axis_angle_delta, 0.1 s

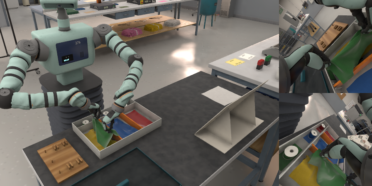R 358 -53 105, 0 2 -100, 2 100 2, 0, tips 12 41 104, 19 38 104, 4 45 107. L 498 -55 105, -1 3 -100, 2 100 3, 0, tips 13 -34 104, 17 -44 104, 3 -40 105. Base. Camera 1309 -543 856, -66 56 -50, 65 76 0

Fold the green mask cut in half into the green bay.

right position: 0.0 0.1 0.2; thumb: 0.2 1.8 -0.8; index: -0.4 -1.0 -0.5; middle: 0.0 -1.2 -0.6
left position: 0.0 0.0 0.3; rotation: -0.64 -0.77 0.04 0.2; thumb: 0.1 -1.5 -0.6; index: 0.0 0.8 -0.4; middle: 0.0 0.5 -0.3
base: 0.0 0.0 0.0
